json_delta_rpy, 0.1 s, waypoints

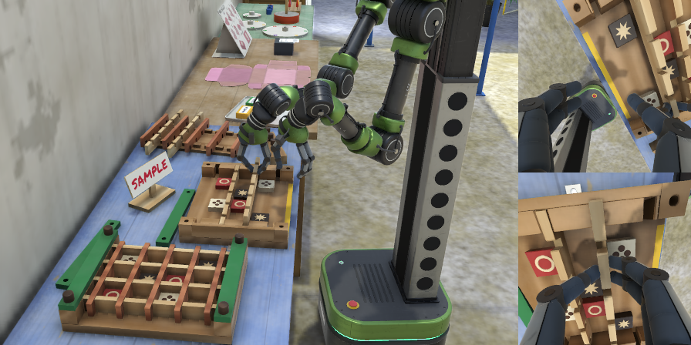R 533 241 94, -7 3 -100, -99 15 7, 6, tips 0 -12 144, 12 11 146, -12 11 146. L 439 390 170, 3 2 -100, 76 -64 1, 59, tips 0 39 146, 12 -38 147, -12 -38 147. Base. Camera 593 1813 914, -4 -88 -47, -100 4 1

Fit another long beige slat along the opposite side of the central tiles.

{"right": {"position": {"x": -0.5, "y": -2.5, "z": -10.3}, "rotation": {"roll": 1.0, "pitch": -0.3, "yaw": 0.0}, "grip": 0.00, "thumb": {"thumb_x": 0.0, "thumb_y": 27.9, "thumb_z": -16.8}, "index": {"index_x": 0.0, "index_y": -24.9, "index_z": -13.0}, "middle": {"middle_x": 0.0, "middle_y": -24.9, "middle_z": -13.0}}, "left": {"position": {"x": 0.9, "y": -0.1, "z": -0.4}, "rotation": {"roll": 0.3, "pitch": -0.1, "yaw": 0.0}, "grip": 0.48, "thumb": {"thumb_x": 0.0, "thumb_y": -0.1, "thumb_z": 0.1}, "index": {"index_x": 0.0, "index_y": -0.8, "index_z": 0.0}, "middle": {"middle_x": 0.0, "middle_y": -0.8, "middle_z": 0.0}}, "base": {"forward": -0.5, "left": -0.7, "turn_left": 0.0}}
